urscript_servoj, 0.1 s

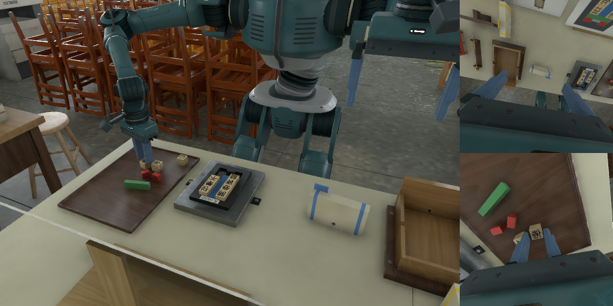R joints 72 66 -97 111 -106 71 -119, 389 -310 41, 0 0 -100, -23 -97 0, 29. L joints 121 49 -106 89 109 -98 39, 482 282 347, 0 0 -100, 0 -100 0, 110. Torso joints 385. Base. Camera 967 240 538, -76 -36 -54, -42 91 -2
servoj([1.2604, 1.1549, -1.7016, 1.9315, -1.8472, 1.2376, -2.0798]) # right
rq_move(188) # right
servoj([2.1037, 0.8630, -1.8430, 1.5611, 1.9102, -1.7148, 0.6759]) # left
rq_move(0) # left
set_torso([0.385])
set_base([0.000, 0.000, 0.0000])

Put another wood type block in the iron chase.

servoj([1.2489, 1.1486, -1.7056, 1.9211, -1.8556, 1.2246, -2.0794]) # right
